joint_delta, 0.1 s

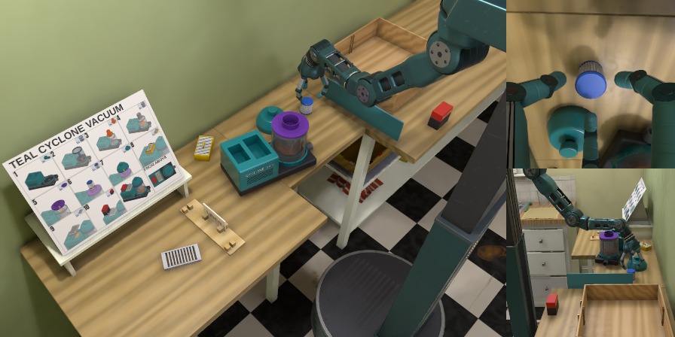R joints 15 32 60 -12 -54 -161, 597 -161 941, -1 0 -100, -86 51 1, 66, tips 0 -42 153, 36 21 153, -36 21 153. Torso joints 833. Base. Camera -229 982 2096, 46 -47 -75, -71 -70 0

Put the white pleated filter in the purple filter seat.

R499498490496515505501t500500500i500500500m500500500 B500500500
